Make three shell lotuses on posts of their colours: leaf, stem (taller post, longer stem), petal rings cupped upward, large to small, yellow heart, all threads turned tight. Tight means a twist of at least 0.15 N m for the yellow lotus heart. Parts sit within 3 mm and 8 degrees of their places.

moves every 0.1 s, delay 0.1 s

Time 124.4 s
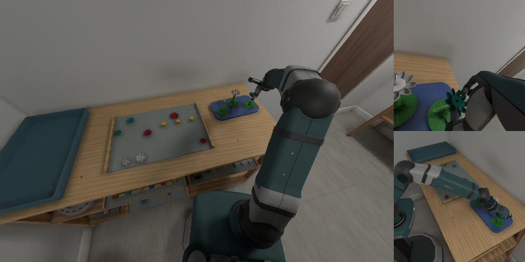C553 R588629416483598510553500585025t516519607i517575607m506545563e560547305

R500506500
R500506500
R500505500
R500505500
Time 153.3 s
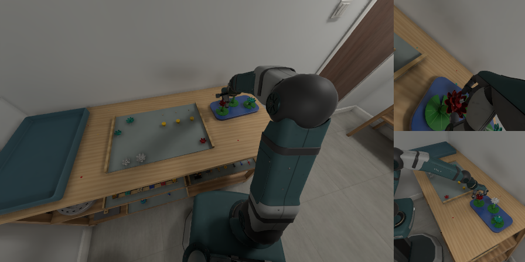C553 R540631401505600500492500600029t516517607i516578607m506544571e544538294

hold
hold
R500496500m500500501
R500489500
R499480499
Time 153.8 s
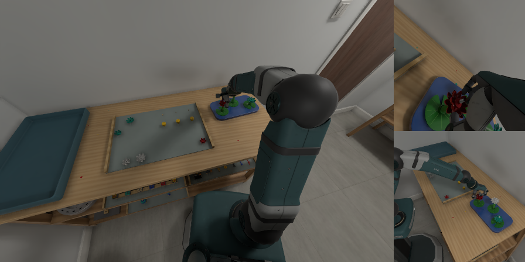C553 R540630401505600500492500600028t516517607i516577607m506543574e544538293

R496471497500499500500
R489465492500498500500
R478463483500496500500
R466470475500493500500
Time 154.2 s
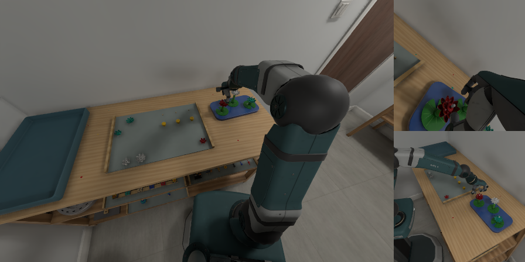C553 R537618399505600500490500600028t516517607i516577607m506543574e543534286

R455486467500491500500
R448502463500490501500
R446510461499490502500
R445514461499489502500
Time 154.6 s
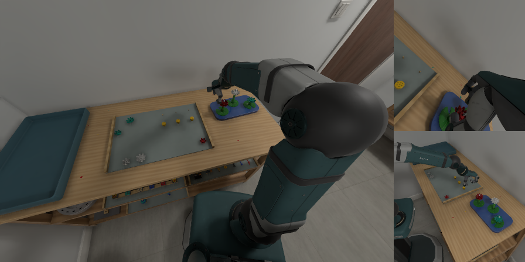C553 R519613386504600502477499597028t516517607i516577607m506543574e541531274

R445515461499489502500
R444516461499489503500
R444515460498489503500
R443516459498489503500
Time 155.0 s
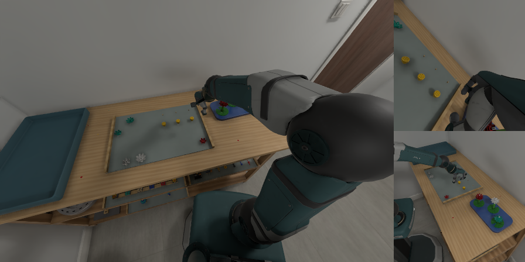C553 R498619370502600501463499593028t516517607i516577607m506543574e539530269

R443516459498489503500
R443515459498489503500
R444515460498489503500
R443516459498488503500
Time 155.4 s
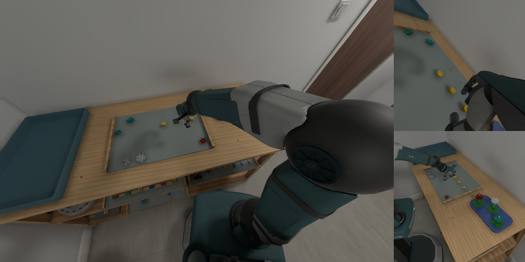C553 R479624357499600499450500587028t516517607i516577607m506543574e537530267

R443516459498488503500
R443516458498488503500
R444515458498488502500
R446515459498488502500
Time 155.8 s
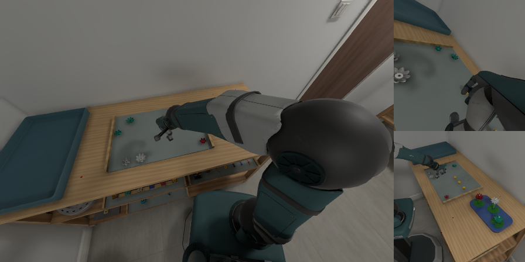C553 R455631339496600496435500576028t516517607i516577607m506543574e530531269

R450515463499489502500
R457516468499491502500
R465516474499492501500
R473515480500494501500
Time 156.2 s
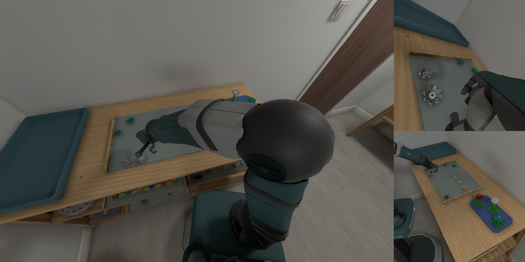C553 R438637327495600494425500567028t516517607i516577607m506543574e523533271

R483513486500496501500
R490510491
R495507495
R497504498500500500500
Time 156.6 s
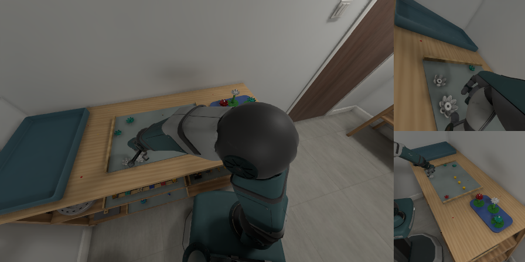C553 R430642321495600494421500562028t516517607i516577607m506543574e516536273

R499502499
hold
R500500499500500500500
hold
R500500500
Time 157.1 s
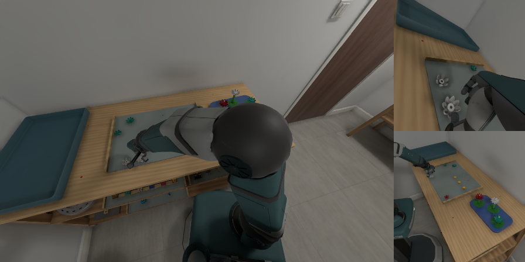C553 R430643321495600494421500562028t516517607i516577607m506543574e516536273

hold
R500502500
R500508500
R500514499
R500515499
R499512499
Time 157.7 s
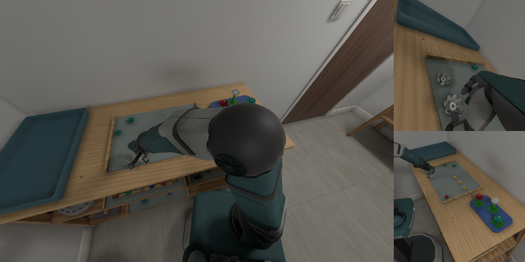C553 R430647321495600494421500562028t516517607i516577607m506543574e514537274

R500509499
R500506500
hold
R500501500
